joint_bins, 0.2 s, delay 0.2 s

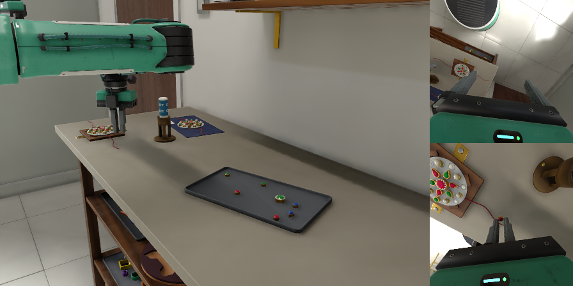R joints 89 17 -99 95 -92 82 45, 551 10 852, 0 -1 -100, 55 -83 0, 11. L joints 152 72 -129 119 115 -100 43, 427 392 1111, 0 0 -100, 0 100 0, 110. Torso joints 571. Base. Camera -57 -948 1174, 70 64 -32, 67 -74 0

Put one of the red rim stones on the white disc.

126 110 129 115 127 128 119 22 128 128 128 128 128 128 128 255 128 128 128 128
